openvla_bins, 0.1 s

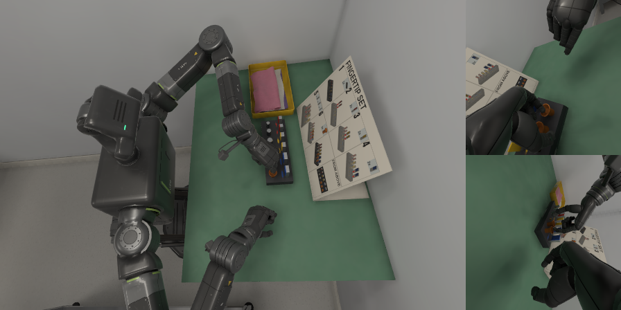R 118 221 728, 68 36 64, 7 -90 44, 25, tips 15 19 125, 15 75 126, 6 43 74, -10 40 66, -21 40 59. L 121 43 825, 20 38 90, -77 -51 38, 24, tips 15 -20 124, 15 -74 125, 6 -43 74, -10 -40 66, -21 -39 59. Base. Camera 846, -14 -44 -89

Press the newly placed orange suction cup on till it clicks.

128 128 128 128 128 128 68 128 128 128 128 128 128 128 128 128 128 128 128 128 128 128 128 128 129 128 128 128 64 128 128 128 128 128 128 128 128 128 128 128 128 128 128 128 128 128 128
